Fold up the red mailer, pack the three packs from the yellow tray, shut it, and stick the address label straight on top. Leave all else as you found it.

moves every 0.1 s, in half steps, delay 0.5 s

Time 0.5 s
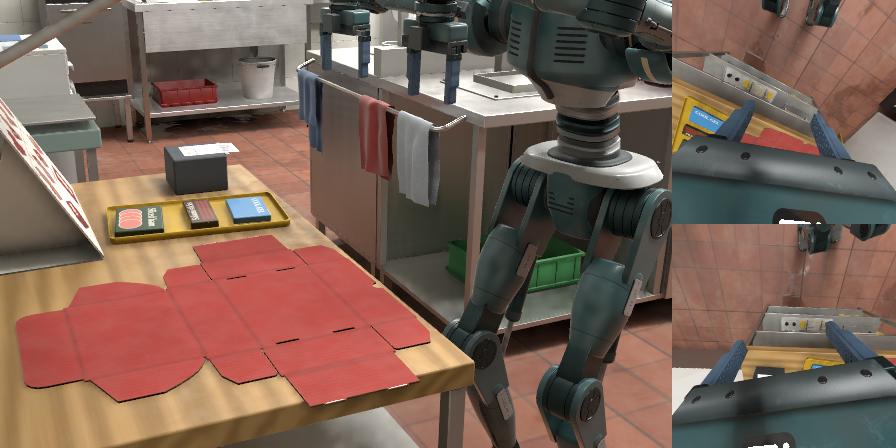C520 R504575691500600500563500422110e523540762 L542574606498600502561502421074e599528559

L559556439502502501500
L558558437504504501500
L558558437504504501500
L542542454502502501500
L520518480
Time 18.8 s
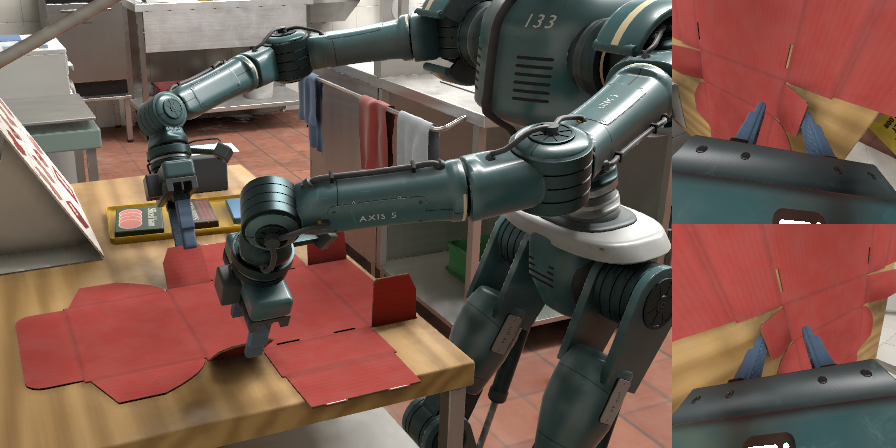C520 R442617547520587454534450420050e478557630 L471618482481587546535550420050e556563464

R521528453e503510462 L481528546
R513542472 L489544528
R504552491 L496552507
R500550500 L500550500
R499538502 L499538498
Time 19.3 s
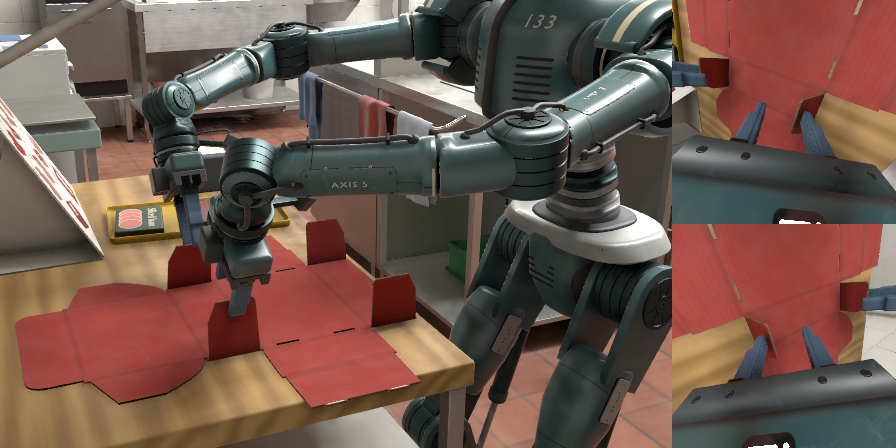C520 R448612533520587455535451420050e477554622 L465613497481587546535549420050e551560469

R499522502 L499522498
hold
hold
R500482500504500501500 L499482498496500499500
R500452500507500502500 L499452498491500498500
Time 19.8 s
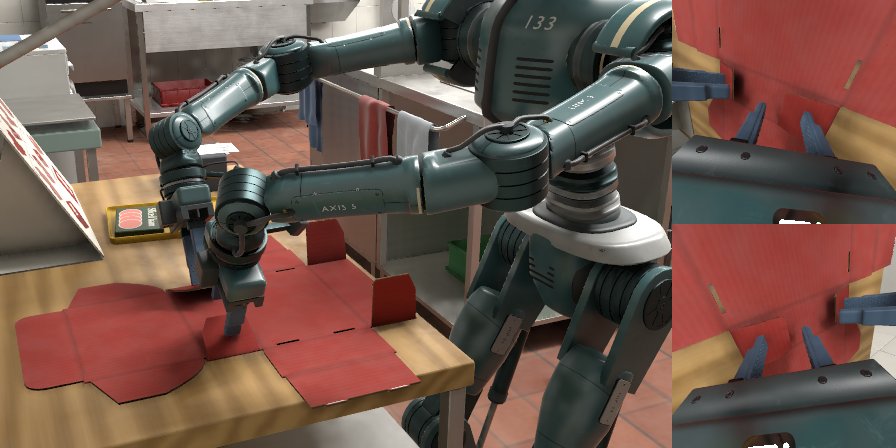C520 R451623527520587454534450420050e478559615 L463624502481587546535550420049e548565474

R499424498509500504500 L500422500489500497500
R503418505512500505506e494440500 L508418500488500495506e497444488
R520440538516500506500 L543438489486500493500
R537468577518500508500 L582464473483500492500
R537490602518500508500 L600486455483500492500
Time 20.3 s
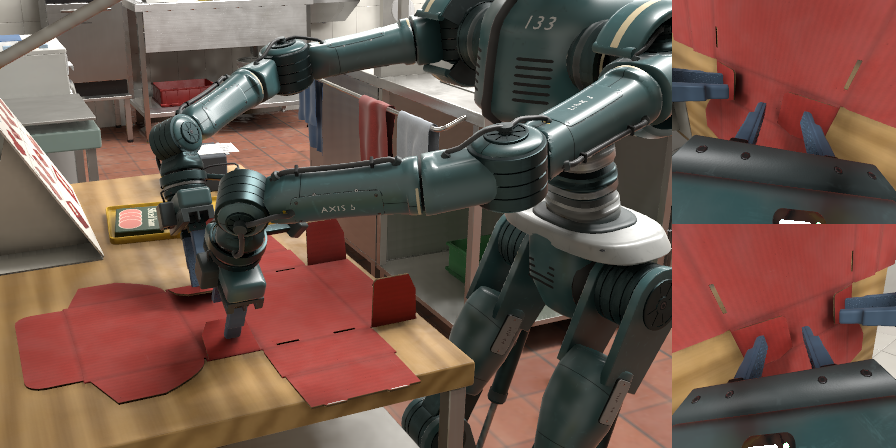C520 R450622527519588456535452419050e478560615 L462623501481588544535548419050e547565474

R526500609517500508500 L597498444483500492500
R515512612518500506500 L590512433483500492500e567486449
R507518614518500506500 L587520428483500490500e569484455
R502526611518500508500e516494570 L582530427483500490500
R497538608518498508500e518494563 L576540427481500490500e560502470
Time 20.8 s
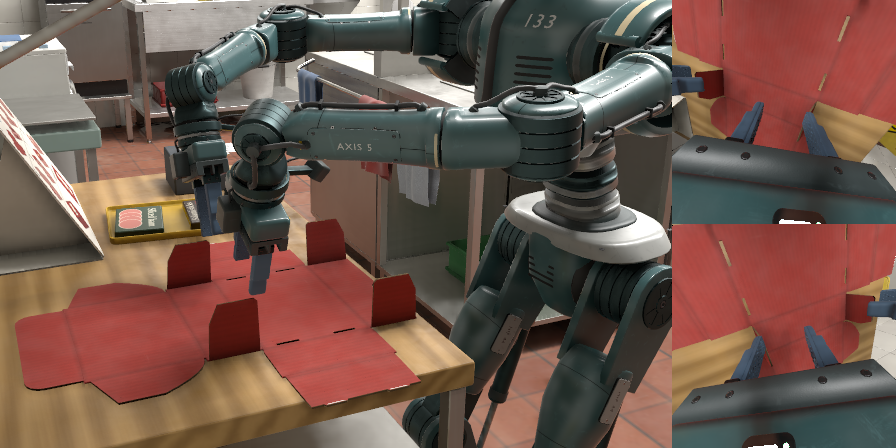C520 R456607538513594468537465414056e477547622 L474607498486594532537535414056e553553465

R489546594518498506500e516498547 L562550428482500492500
R488556580517500504500 L552560437485500491500
R488536549511500503500 L527538460490502494500
R495518522505500503500 L512518484
L503504495
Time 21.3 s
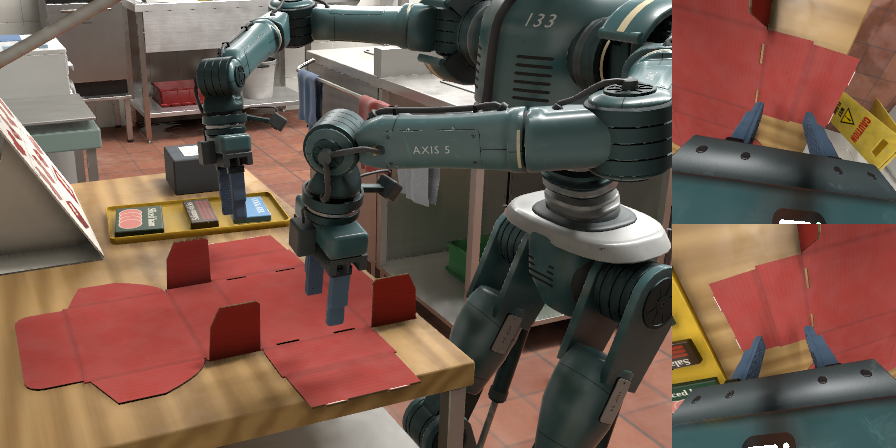C520 R458611568506598483539482410056e480543645 L497611479493598516539517410056e572549451

R500502500
hold
hold
hold
hold
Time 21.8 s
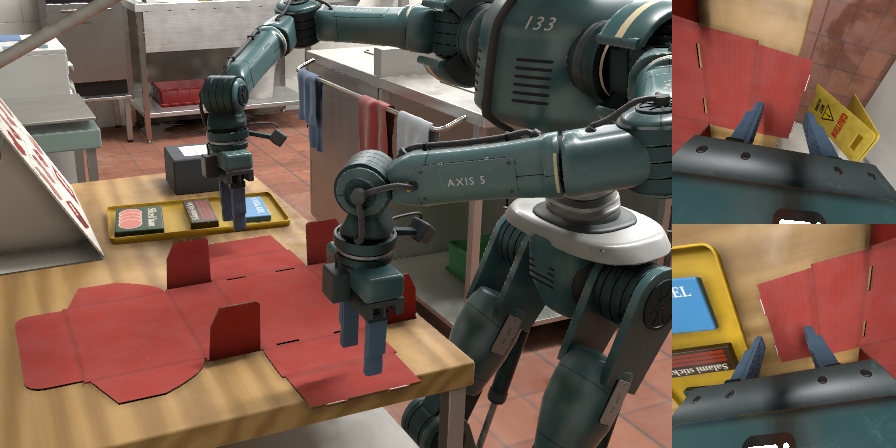C520 R456620582503600493540493408056e483544652 L506622468498600506539507408056e580553448

R501528498 L499528502
R503554495 L499552504500498500500
R503550497 L501550504
R503528495 L499528502
R506510490 L496512509
R506504484 L494504516
R507502486 L495500512
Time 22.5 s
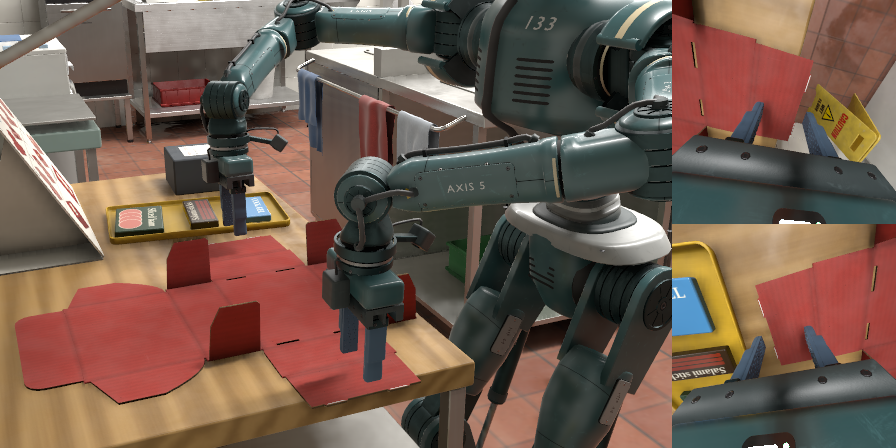C520 R456625582503600494540493408056e482545652 L506625468498600506539507408056e580553448

R505500488 L497498505
R504496491495498497500 L497494505
R504490491493498496500 L497490505505500503500
R504480493486500495500 L498478507512502505500
R504468491482500492500 L496468509517502508500
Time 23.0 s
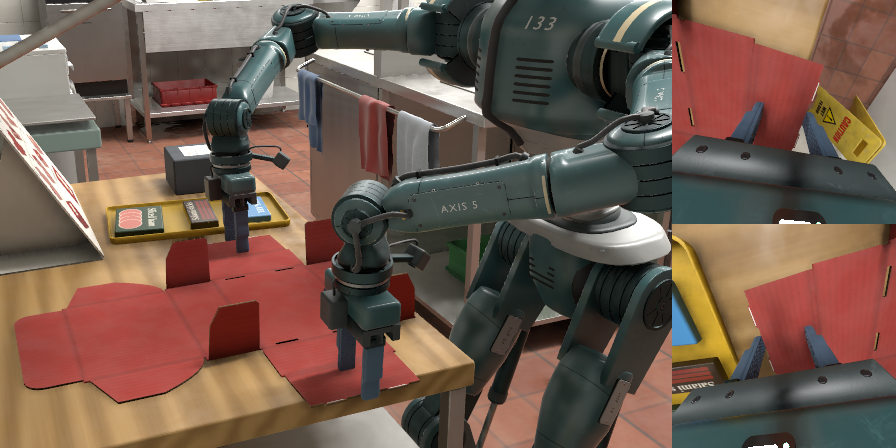C520 R457629581502600495539495408057e481548649 L506631470498600506540506409056e578557449

R505462486482500492500 L495462512517500508500
R506460484484500494500 L492462517517500508500e513486495
R509462479488500495500 L491464521
R512464474491498496500 L488466526509502504500
R513468470 L487468530
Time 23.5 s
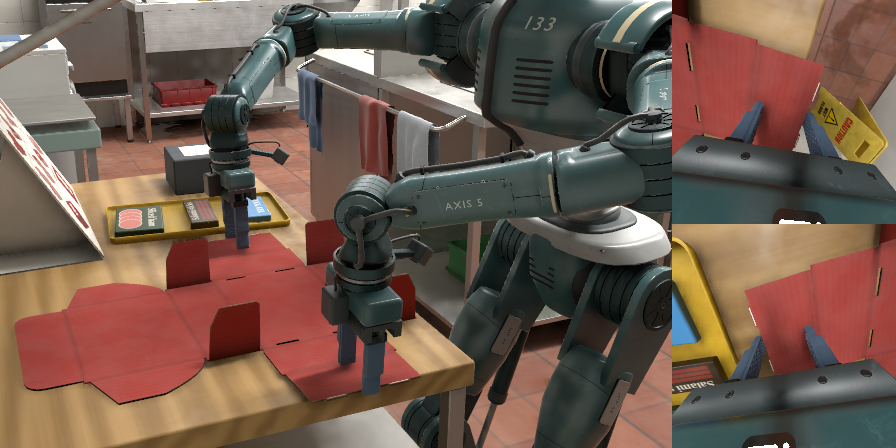C520 R457627580504599490539489409057e482548651 L506628470496599510540511409056e579556449

R513472470493500498500 L487472528505500503500
R502492499486500493500 L500494500512500507500
R488516532477500490500 L514516467523500510500
R480532544472500487500 L521532455528500511500
R485536537470500487500 L517536463530500513500
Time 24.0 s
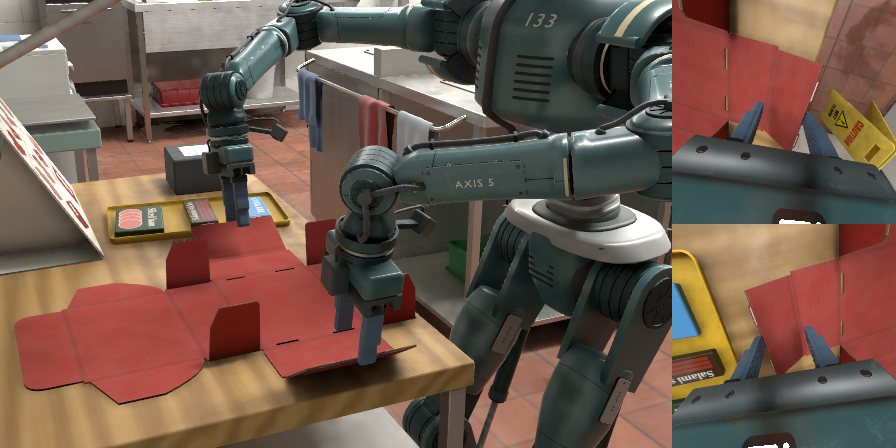C520 R458617577508598481539479410057e484546654 L504618473492598519539521410056e582553448

R490532519470500487500 L507532480530500513500
R497524505472500489500 L500524494526500512500
R499514498483500492500 L500514500517500508500
R502506499493500498500
hold
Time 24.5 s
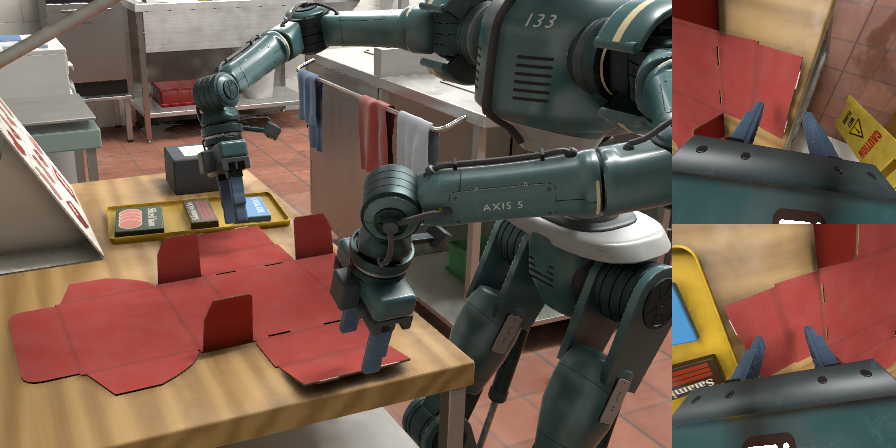C520 R457620581516592465537462415056e487549661 L506620469485593535537538415056e588556446

L501500502500500500500
hold
hold
hold
R489492513516500506500 L499486502483498492500
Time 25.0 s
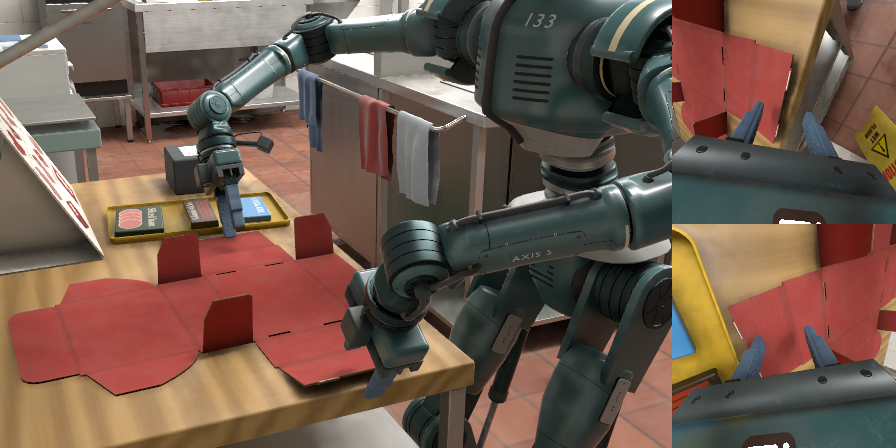C520 R456624583522584450534446423056e490554665 L507625467479584549534554423056e592562446

R478482526535498514500e488468487 L498472507467498486500
R475474531542496518500e485460481 L496468517458498482500
R476476527542496520500 L495478522458498482500e456462505
R484486510540498519500 L490492525460498481500e445468512
R494496493536498518500 L488504524465498484500
R497502490524498512500 L492506517477498490500
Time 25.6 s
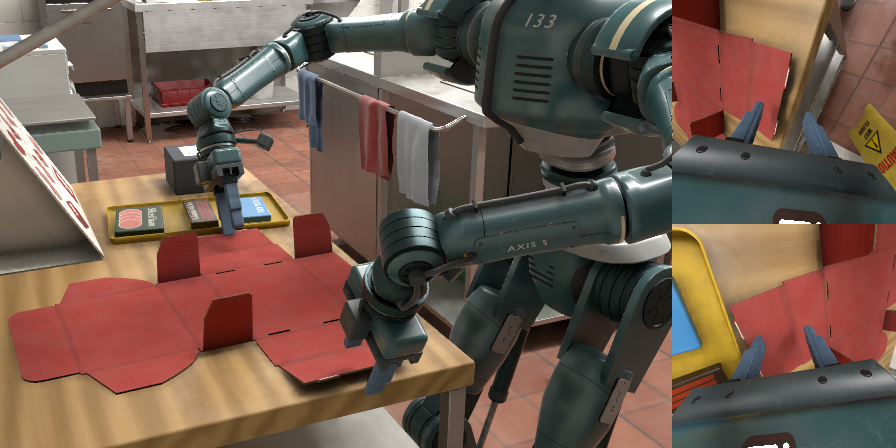C520 R455623584519588457536453419056e490553665 L507623468481589543536546419056e591561446

R500502494512500505500 L498502507
L501500502498500499500
hold
hold
hold
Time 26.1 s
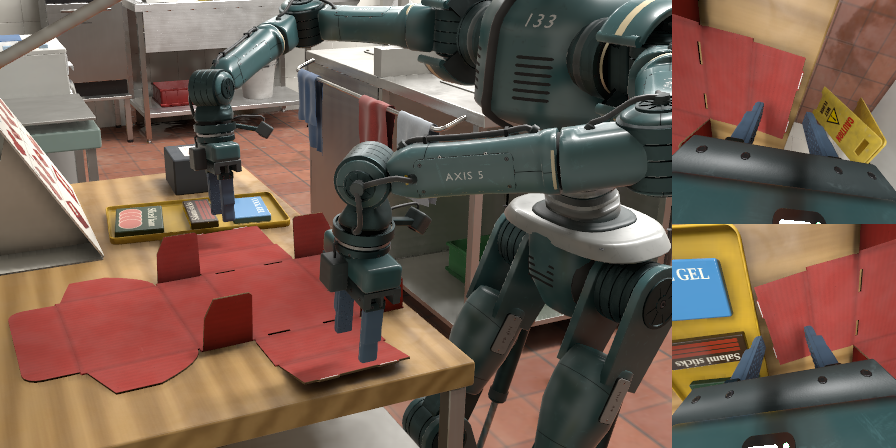C520 R451619588505599489542488410056e485545657 L505620473495599511542512410056e580552448

R472506487498500499500
R444512473495500497500
R432516468
R439516470496498499500
R462524481
R486530493
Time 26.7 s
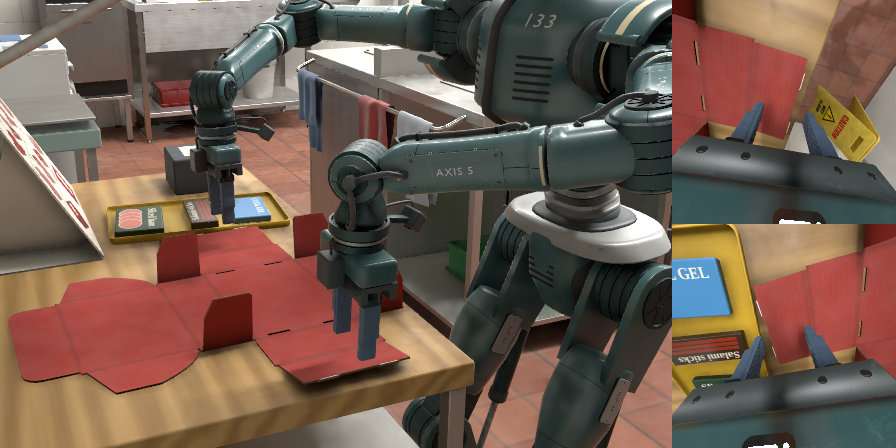C520 R451619587502600494542494410056e484544654 L504620474497600506542507410056e577552449

R498530501 L503500495504500501500
R500524500 L506500490509500504500
R503514495 L507500486512500505500
R506504490 L507500488510500506500
R508500483 L507500488510500506500
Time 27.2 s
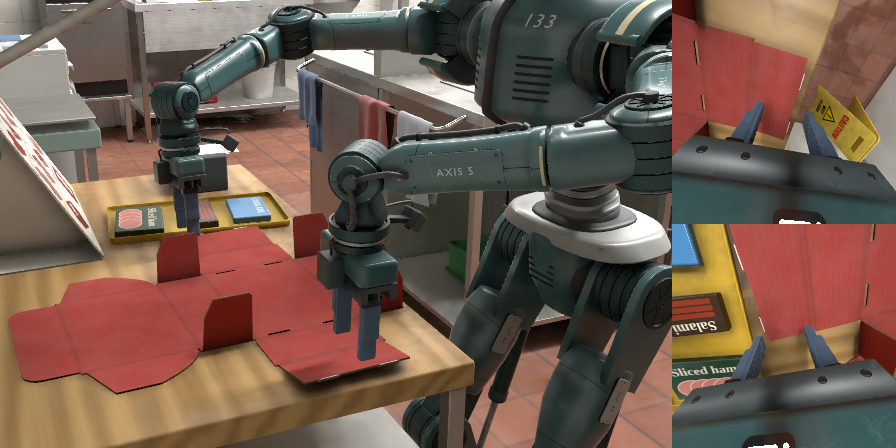C520 R436623580504599490543489410056e479549642 L504620474497600506542507410056e577552449

R512498476e496490486 L507500488509500504500
R513498472e495492483 L509500485511500503500
R513498472 L507500488512500505500
R512502476 L507500486510500506500
R510500481499500498500 L507500486509500504500
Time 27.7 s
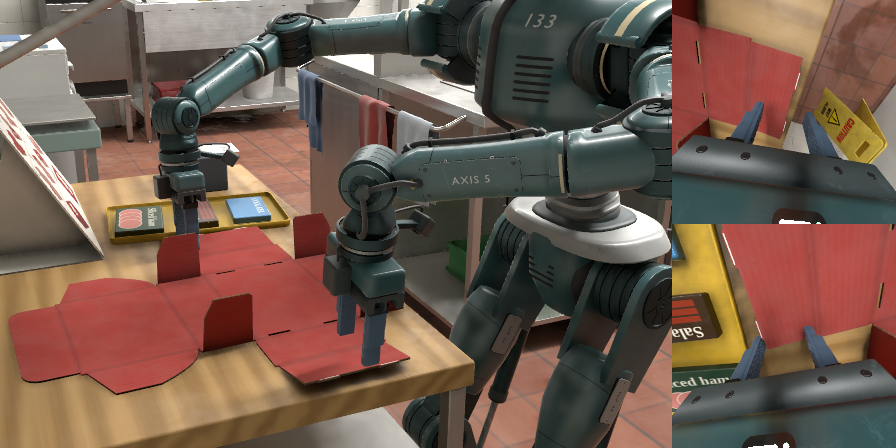C520 R437629579504599491543490410056e479551641 L506620471493599513542515410056e582553448

R505498497491500496500 L507500488511500503500
R505496511482500492500 L507502488512500505500
R516492521474500488500 L505508495519500510500
R531490523471500485500 L502516499526500512500
R540490525469500483500 L499520502526500512500
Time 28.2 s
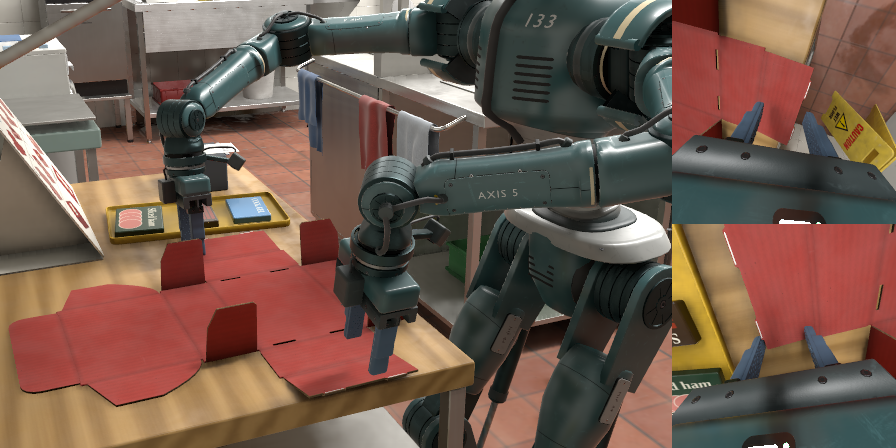C520 R440628573504599491543490410056e478551637 L508620468489597523541525412056e587554446

R543490524469500483500 L499520502521498511500
R541490524469500485500 L499514502515498509500
R536492520474500488500 L499508502509500504500
R522496513483500492500 L499504502
R509498504493500496500 L499504502502500501500
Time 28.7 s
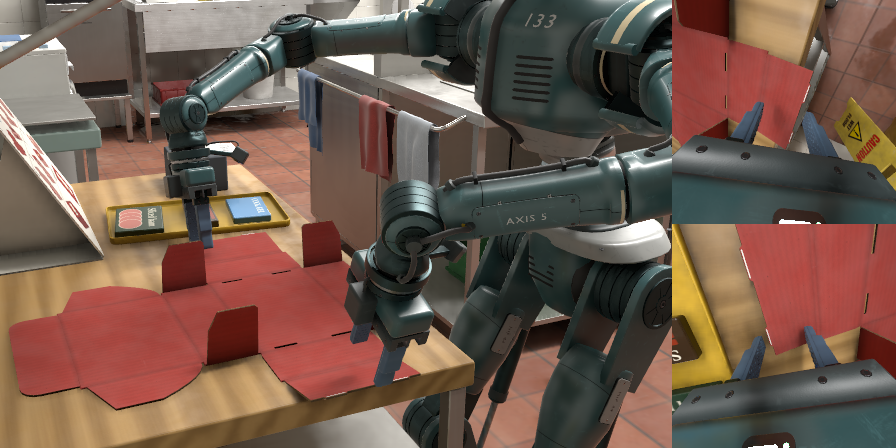C520 R444627575512596474541471414056e481553647 L509622466483591538538541417056e593557445

R502500499498500499500
R502500499 L501500498500500500500
hold
L500500500
hold
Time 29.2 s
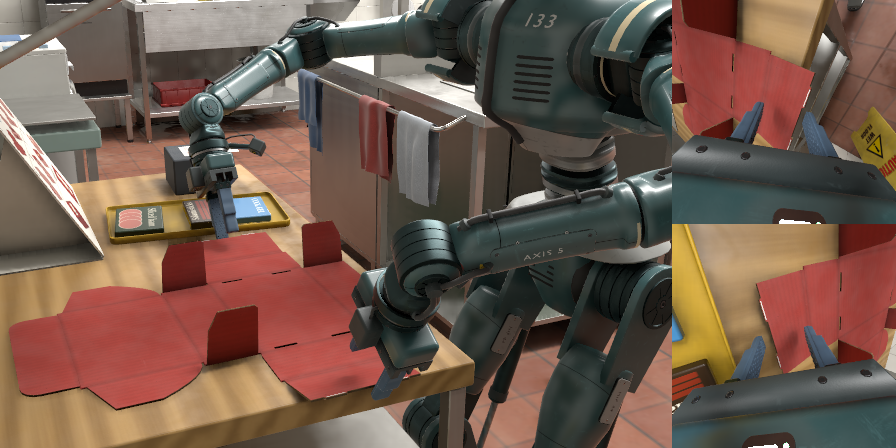C520 R453625581523585452537447424056e488556661 L509625467477584549536554424056e594561446

hold
R508500482500502500500 L486498508500502500500
R516498465500504500500e493494489 L473496517501504502500
R516484465498502499500e494490491 L476484521505504503500
R515468469493500498500 L484474527507502502500
R521470455493500498500 L479474545505500503500e488490501
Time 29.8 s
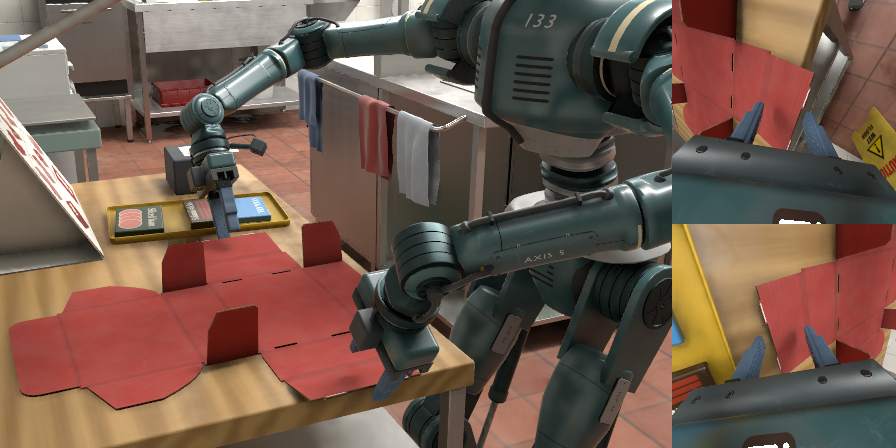C520 R454625581523584451536446424056e488556662 L509625467477584549536554424056e594561446

R527480437 L471482565e476494504
R525478444 L473478556e476492504
R517470463 L483470537
R514454467504500501500 L486454533498500499500
R519444460507500502500 L482446542493500496500
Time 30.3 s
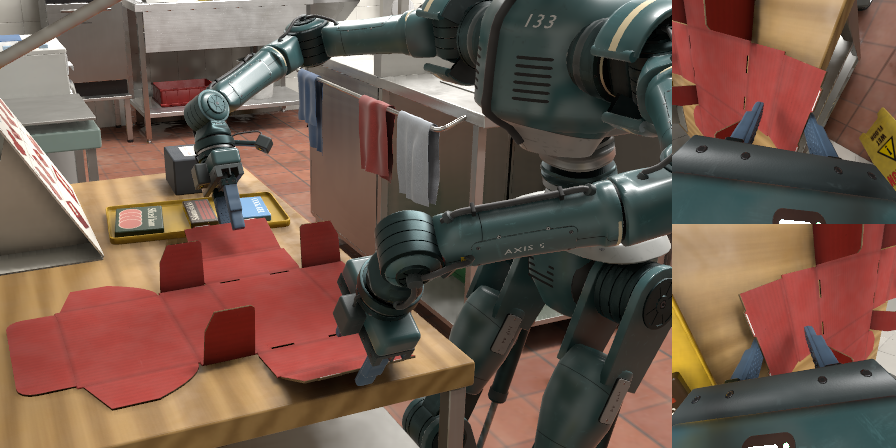C520 R457621574523583449535444425056e487555660 L504622470477583551534556424056e591562446

R525446444510500506500 L473446556490500494500
R531454430512500505500e477466442 L467454571488500495500e471486509
R538470414512500505500e474470424 L462470584489500497500e436476523
R537486418507500504500e480482424 L463486580493500496500e433478528
R510498481500500500500e496498485 L490498519499500498500e485490506
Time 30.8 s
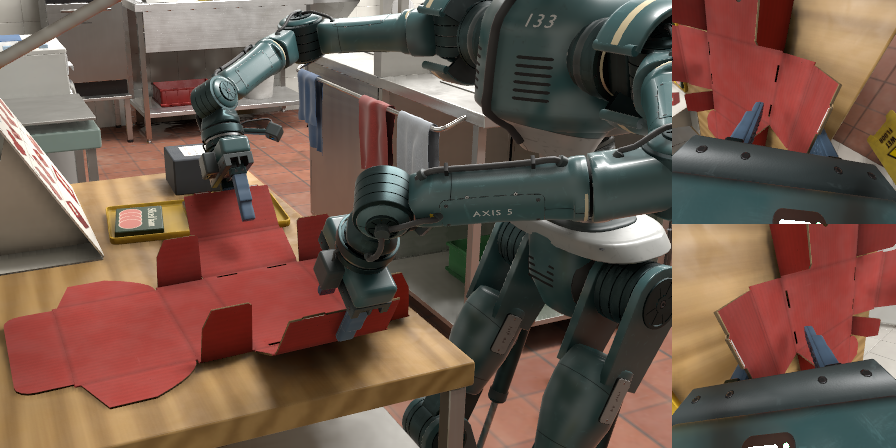C520 R463612561523583450534445424056e484552655 L498613484477583551534556424056e586558447

R474504552495500497500e513506550 L524504448505500503500
R462512586495500497500 L540512413
R464512584 L540514415
R465492579505500503500 L535492421495500497500
R466460569514500507500 L531458430486500493500
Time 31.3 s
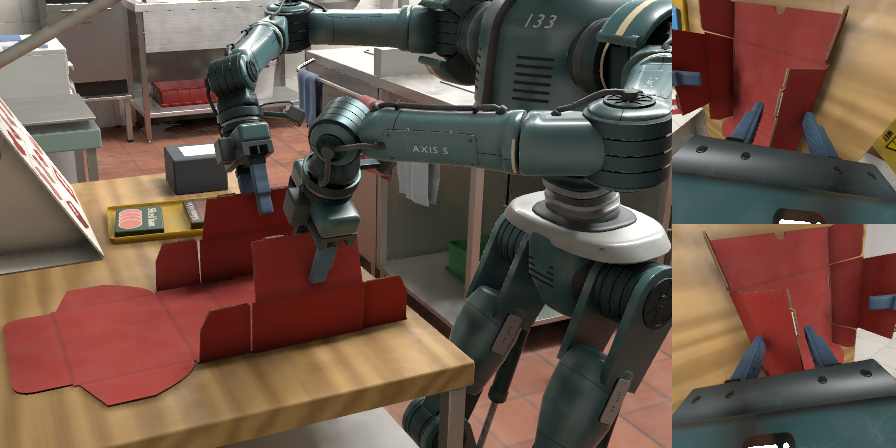C520 R471603543519588457536453420056e478545639 L490604502481588543536547420056e572552452

R484430535521500511500 L516430467479500489500
R500420500525500510500 L501420502476500488500
R505442486518500508500e490458468 L493444512482500492500e473458509
R500476492509500504500 L497476505
R499494498 L501494502498500499500
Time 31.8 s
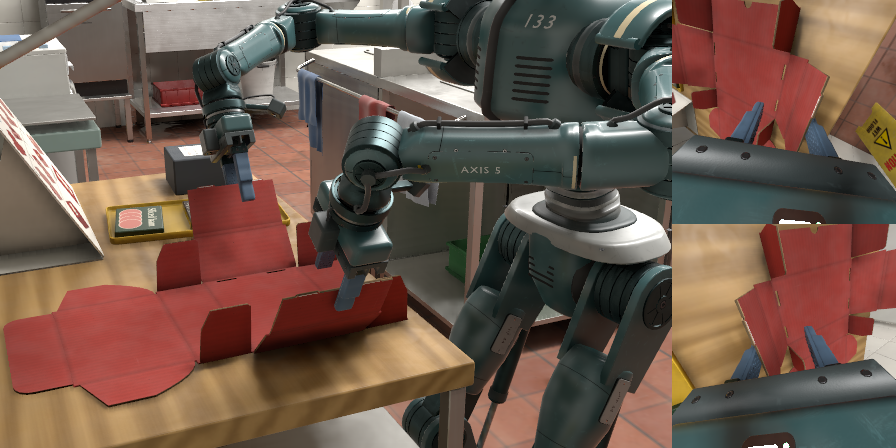C520 R462603563519588457536453420056e483547653 L499604482481588543536547419056e584553447

hold
R500500500
hold
hold
R485494481506524498529 L532496545499500502500
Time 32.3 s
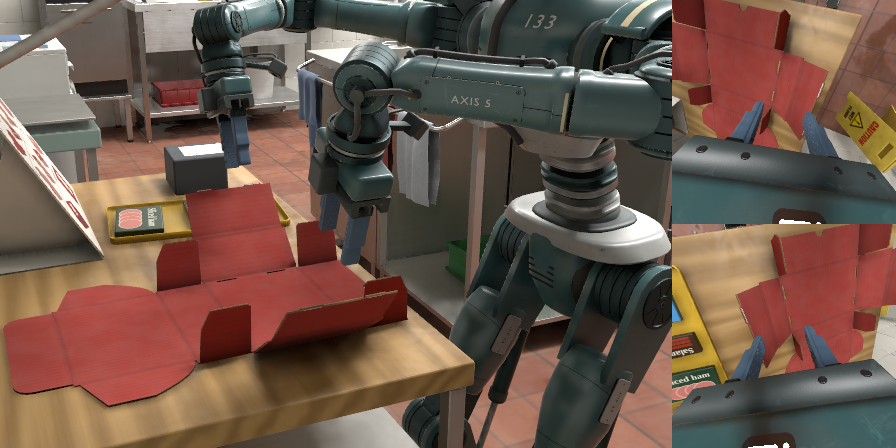C520 R461589564513595471539468414056e482537650 L500590480486595530539533414056e581543448

R470488462512550497500 L563492591495500503460
R465490453514560496500 L573498613493500504460
R464498456511560495500 L562510618495500503460e500492500
R462510458511558495500 L549524624495500503460e471490509
R462516458514560496500e491486434 L537532627495500503466e444498523
R465522460514560496500e495490431 L522538626495500503500e415506532
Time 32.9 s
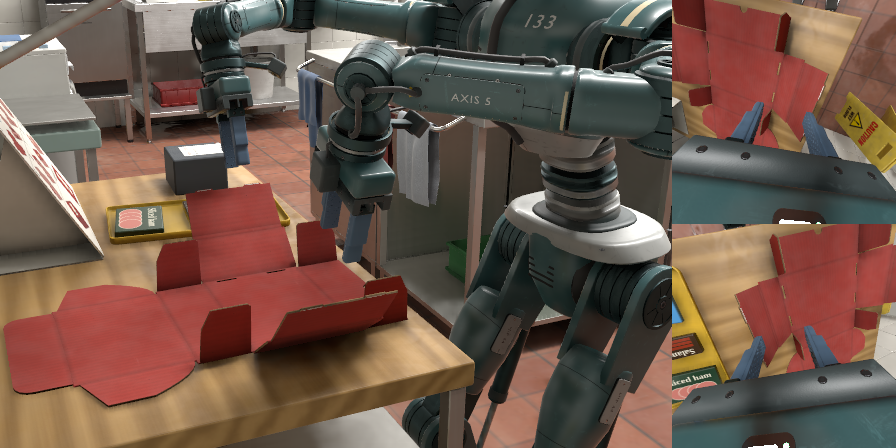C520 R460589563512595471533469411057e482537648 L502590484486595529539532413056e582543447

R467528461514560496500e497498431 L510544626495500505500e400510551
R471536466512560497500e499506434 L495550625495500505500e385514567
R474540470512560497500 L483552624495500503500
R476544477513558495500 L469552620495500503500
R478548481513558495500 L457554614495500505500
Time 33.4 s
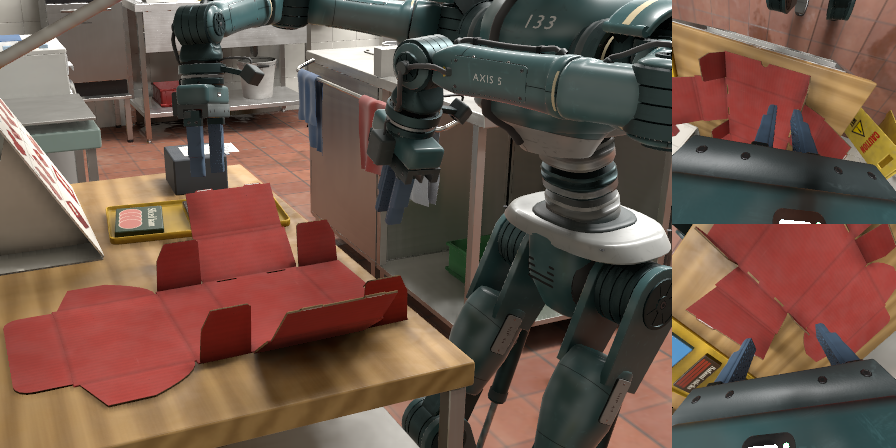C520 R450589551502598479479480404085e478533632 L517594516482596523537528411016e579541448

R483550484512558497500 L449554606495500505500
R489548488512552497500 L445548593495498503500e438526605
R495532495508534498500 L462530560497498503500
R498514499502514501500 L482514525499500502500
R499502498501504502500
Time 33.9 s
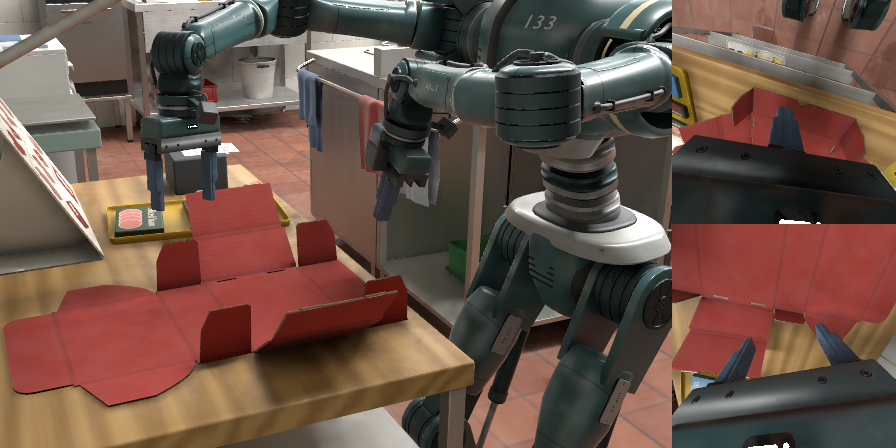C520 R442599542499600491430493429085e478535613 L515607549479596517536524410000e549546468

R500500500500500500500 L498500499
R500500500
hold
hold
R502522499 L495530495
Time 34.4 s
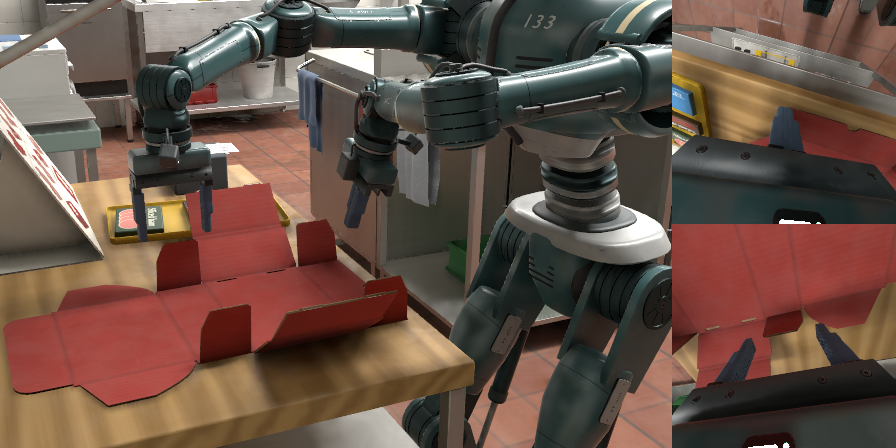C520 R440609540499600500409499459085e479541602 L506617570476596513536521409000e536552490

R502548499 L490556492500498500500
R502560499e500528492 L482544488
R504554499500498500500e502524491 L476514488
R513534503e499512504 L481496490495500503500
R518512508e494494516 L488486495489498507500
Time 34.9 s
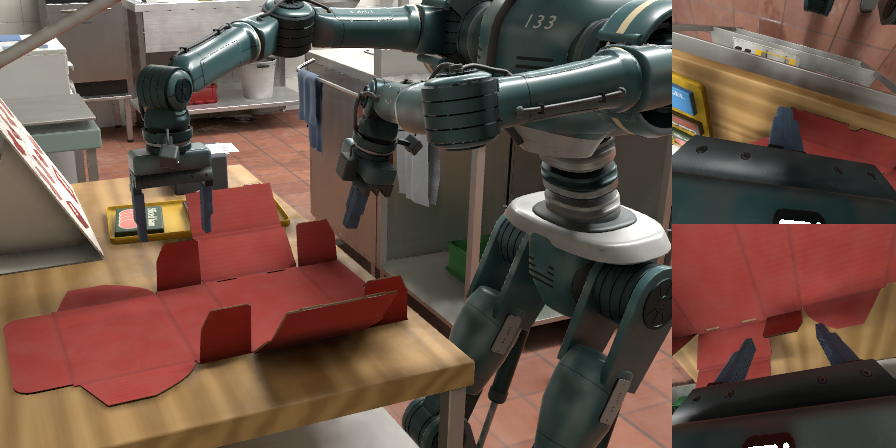C520 R440609540500600500409499459085e479541602 L505617570476596513536522409000e536552490

R515494509e495488520 L486478493480496509500
R515488509 L478472487472494513500
R518482506 L466468482467492517500
R525478508 L459470476464490520500
R532478510 L449476472470490526500e488464540
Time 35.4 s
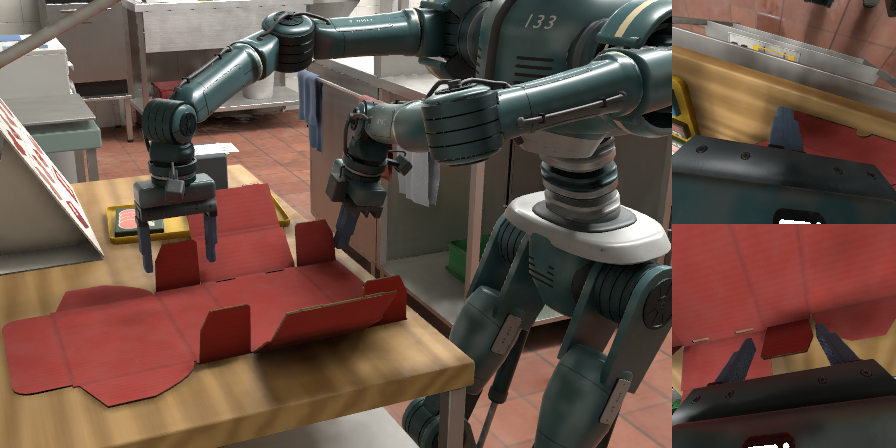C520 R441621540500600500409500458085e480547601 L501624567475596512536521409000e536556490

R536480513 L444482469477494533500e494472524
R543486516 L444486467482498534500e497482513
R546490517502500493497 L446490468483500531500e498488509
R546492519504500491500 L452494473487500528500e497494513
R543498522507500488493 L459502476488498526500e497500513
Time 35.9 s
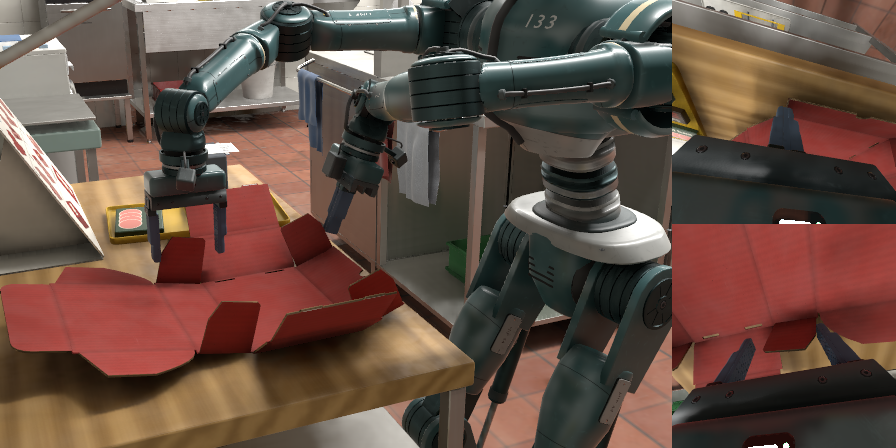C520 R444617541498600499409497458086e478543606 L496617565464592488539503408000e532547500

R543504522510500483500 L471510483e498504509
R540508521509500479500 L482512488
R536514518508500483500
R531518517
R521518511
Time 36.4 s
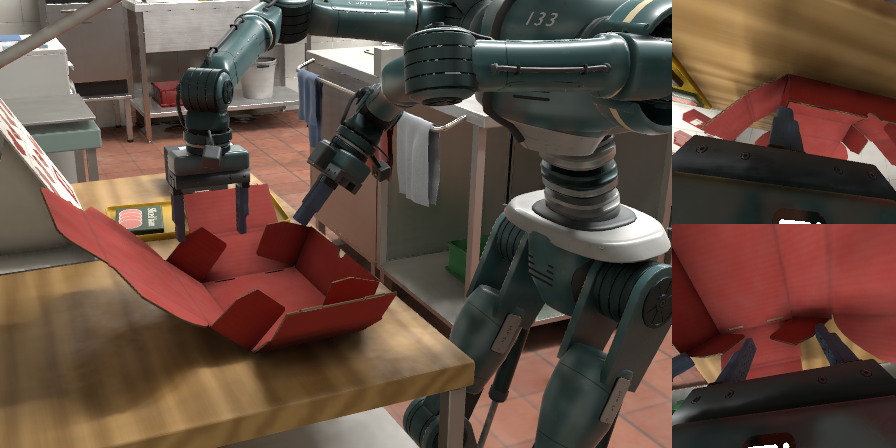C520 R453610544498600498409498458084e478537614 L484611559440576474540500409000e531542505

hold
R503514503 L497512495499500498500
hold
hold
hold
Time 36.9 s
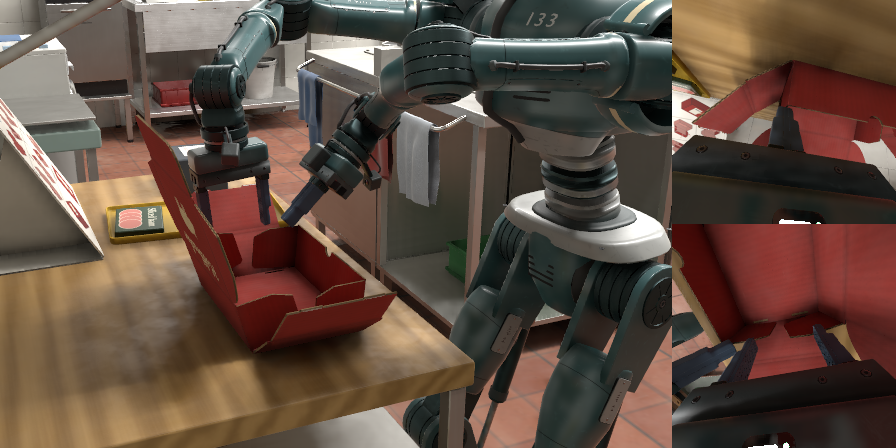C520 R463610548507600503409508459079e477536617 L480611557435570471541500409000e531542506

L490514492
R501512504501500496488 L482516488
R505516505501502498500 L487516489
R512520505500504500500
R510518506498502507500
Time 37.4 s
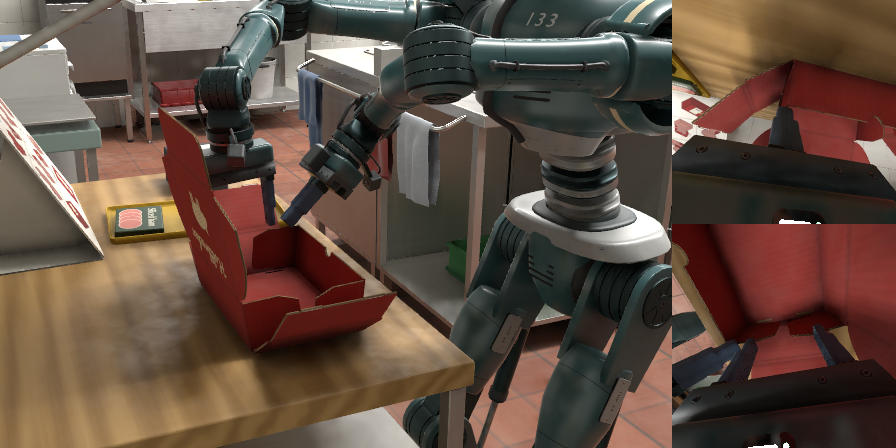C520 R464610549507600503409508459079e477536617 L480611557435570471541500409000e531542506

R505516503495500512500 L504510501
R503514503498500509500 L518490508
R501510504501500502500 L537468507503500495540
L558452470511502493540e521458437
R503512503e499500498 L574452425520506489540e547456378
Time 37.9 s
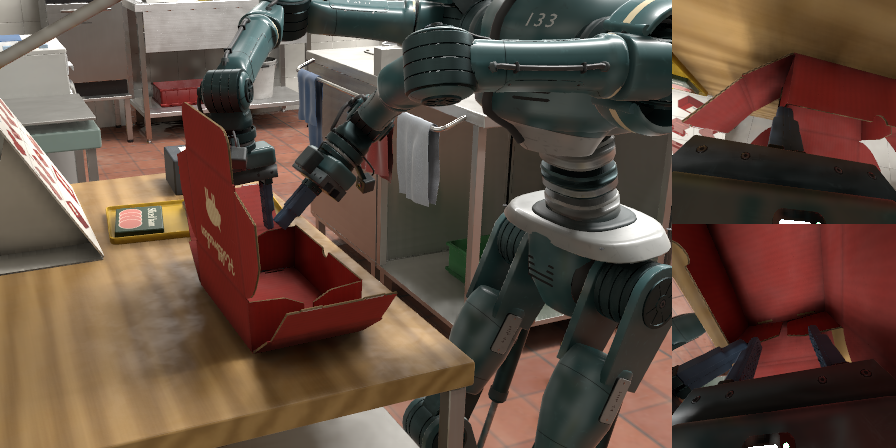C520 R465612549507600502409507460066e477537618 L477611556434570471541500409000e531542505

L577456397523508486540e574460347
L570462387525508483500e600466344
L563468383525508483500
L557470378525508483500
L550476373523508484500
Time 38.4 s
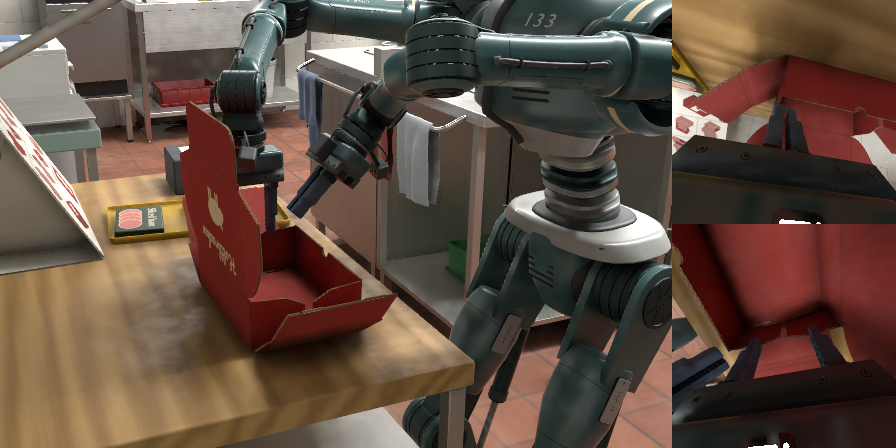C520 R465612549499600499408499460067e477536620 L485606554437573474540502408010e532537500

L544480373523508484500e667510411
L535486371525508483500e660516438
L527492367525508485500e643522461
L521498364523508486500
L515506366523508484500
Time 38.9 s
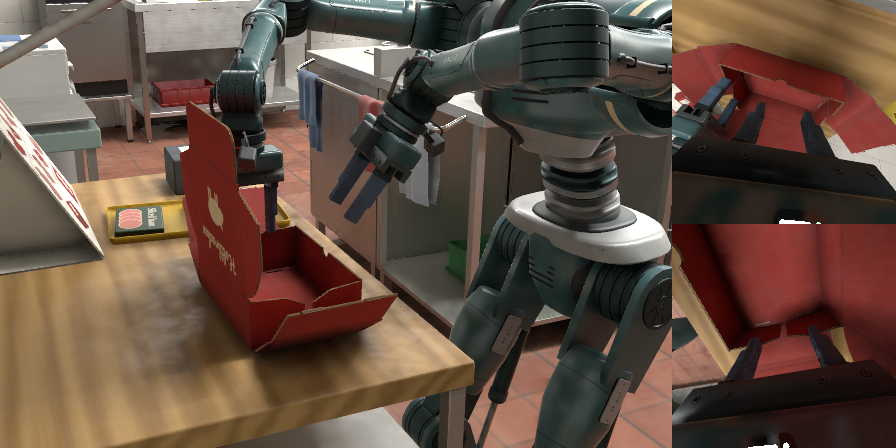C520 R465612549500600499408499460067e477535620 L502596528445583493535516408050e561530460

L505522368521508484500
L493538376517508487500
L473566406511506493500
L460582442e453524502
L468564473e459516502
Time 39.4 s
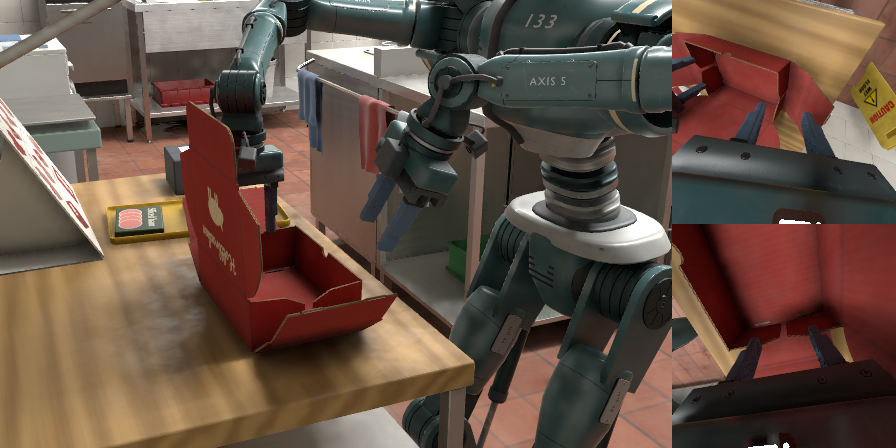C520 R465612549500600499408499460067e477535620 L512592489459589519531533411050e601535444

L483530490e482504503
hold
hold
hold
hold
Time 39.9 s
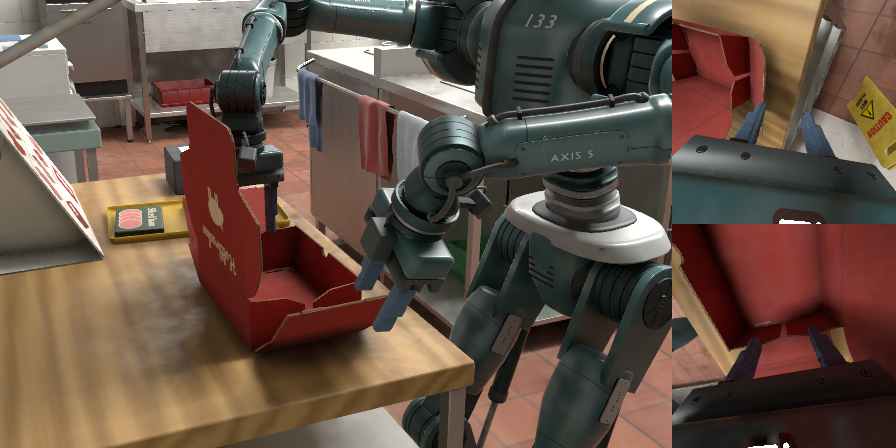C520 R465612549500600499408500460066e477535620 L508605462468589533530543415050e600543443

hold
hold
L485534531514502505503
L472560559525504510512
L470540566519504510500
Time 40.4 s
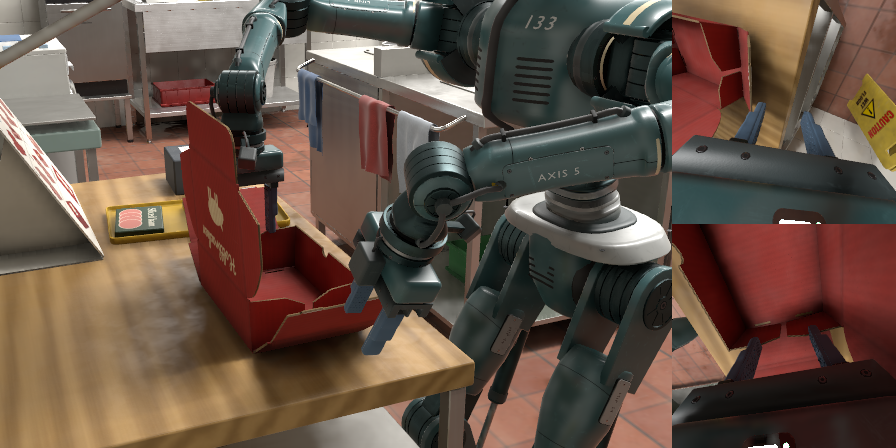C520 R465612549500600499408500460066e477535620 L506608460468589532530542414050e597544444

L470494559504502509500
R503512503500500500500 L472478559
L471482557497502505513
L470486551500500508500e476486504
L470488553503500512514e481494505
L468498560503502512500e477506506
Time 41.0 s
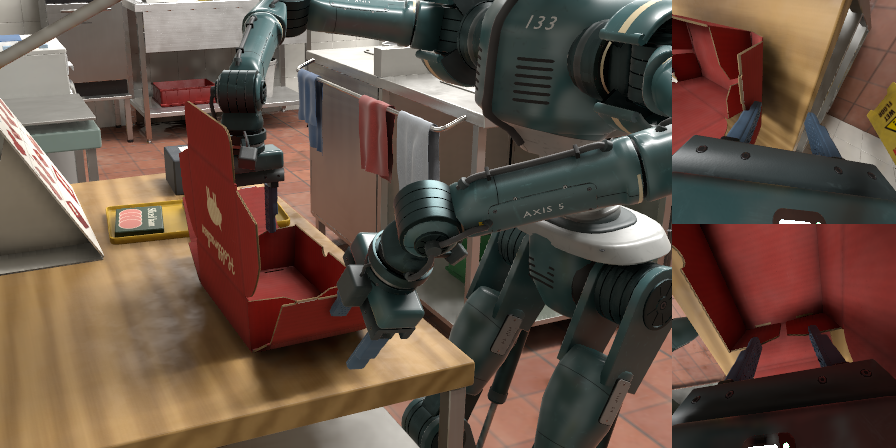C520 R465612549500600499408499460066e477535620 L501615470464582543526554420062e594549444

L469506562503504512500e471508508
L472510553500502515500
L478512543496502517485
L484510535486498518500
L489514530477494516472
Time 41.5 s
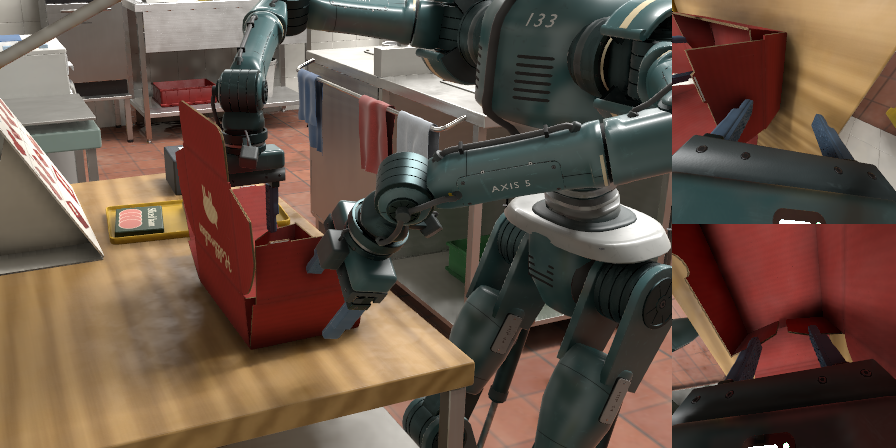C520 R465612549499600499408499460066e477535620 L494610485458579544521556420085e589547445

L493520522470492512500
L500528515468488504481
L502536508467484498500
L502542501464480497496
L501544498464478495500
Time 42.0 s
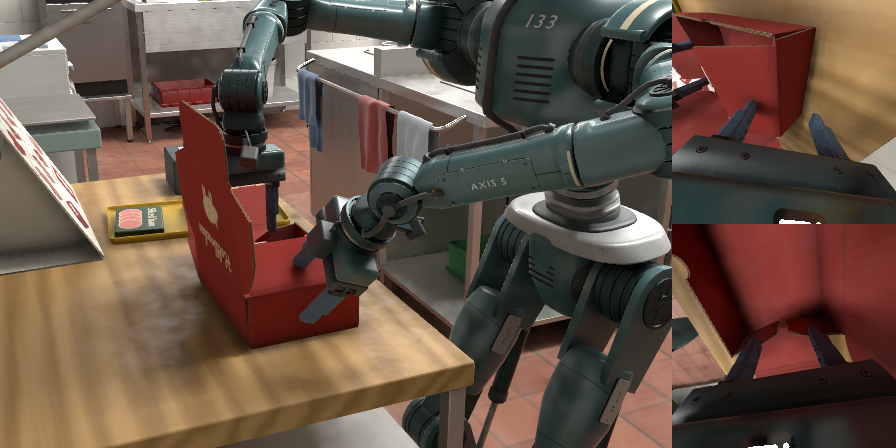C520 R465612549499600499408499460066e477535620 L488612497447575539513553416070e583547447

L503540495466478494500
L504528493465478493500
L506518490467478492491
L505508488475482492500e461496525
L506502482484488494488e479490514
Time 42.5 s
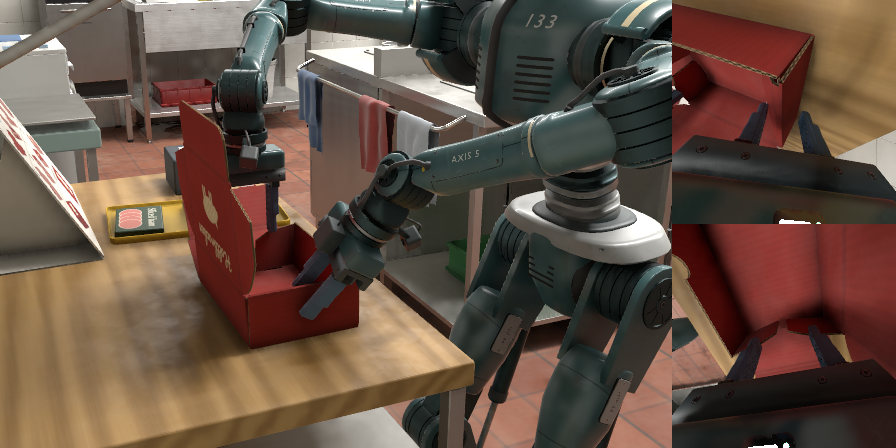C520 R465612549499600499408499460066e477535620 L488619501441580509523528407044e575546450

L509500477
L507500478497496497500
L504498483
hold
L500500492
